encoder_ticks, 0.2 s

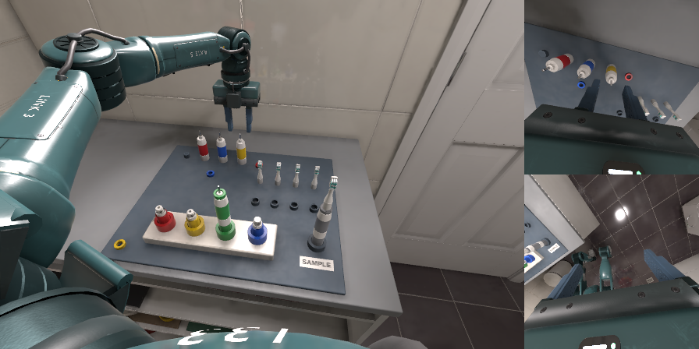R joints -19 137 37 102 -45 89 -145, 395 -271 341, 0 0 -100, 0 -100 0, 110. L joints 100 43 -106 57 -79 86 -147, 586 375 135, 0 0 -100, 35 -94 0, 41. Torso joints 350. Base. Head 29 42. Camera 103 40 485, 65 36 -67, 48 -88 0
1833,3605,2467,3214,1531,3057,399,110,3182,2532,841,2696,1153,3024,378,41,350,0,0,2048,2374,2528

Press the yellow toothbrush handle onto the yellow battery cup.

1833,3605,2467,3214,1532,3057,399,110,3176,2532,841,2697,1152,3018,379,41,350,0,0,2048,2373,2528
